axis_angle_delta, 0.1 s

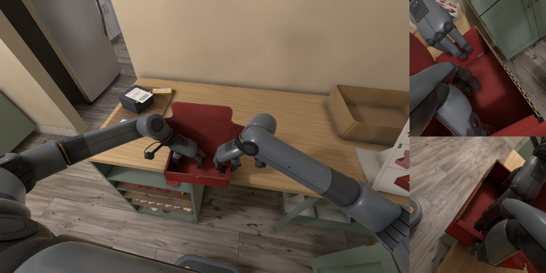R 452 -5 847, 1 -19 -98, -6 98 -19, 11, tips 16 37 121, 25 64 124, 6 65 123, -14 43 56. L 463 150 818, 1 -1 -100, -15 99 -1, 67, tips 17 -4 123, 27 -86 124, 6 -88 124, -13 -40 67. Base. Head 12 50. Camera 123 16 1409, 63 13 -77, 21 -98 0

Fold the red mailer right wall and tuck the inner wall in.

right position: 0.2 -0.4 -0.2; rotation: -0.96 0.28 -0.08 0.8; gripper: 0.0; thumb: 0.4 2.0 -0.9; index: -0.1 -1.3 -0.4; middle: 0.0 -1.4 -0.6; ring: 0.0 0.0 0.0
left position: -0.1 0.4 -1.1; rotation: 0.82 0.55 0.14 1.0; gripper: 5.2; thumb: 0.0 -0.3 0.1; index: 0.0 0.0 0.0; middle: 0.0 0.7 0.1; ring: 0.0 0.0 -0.1
base: 0.0 0.0 0.0
